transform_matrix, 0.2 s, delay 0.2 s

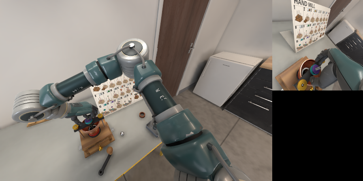R 486 1 198, 0 1 -100, 33 -94 -1, 48, tips 16 16 124, 24 79 125, 6 78 125, -10 40 65, -21 39 59. Base. Camera 126 -50 586, 66 -44 -61, -56 -83 0
matrix: 0.943 0.334 0.004 0.486 0.334 -0.943 0.007 0.001 0.007 -0.005 -1.000 0.198; gripper: 0.048; thumb: 0.016 0.016 0.124; index: 0.024 0.079 0.125; middle: 0.006 0.078 0.125; ring: -0.010 0.040 0.065; little: -0.021 0.039 0.059
base: 0.000 0.000 0.000

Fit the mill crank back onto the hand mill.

matrix: 0.911 0.413 0.010 0.441 0.413 -0.911 0.006 -0.004 0.011 -0.002 -1.000 0.216; thumb: 0.016 0.015 0.124; middle: 0.006 0.079 0.125; ring: -0.010 0.041 0.066
base: 0.000 0.000 -0.001
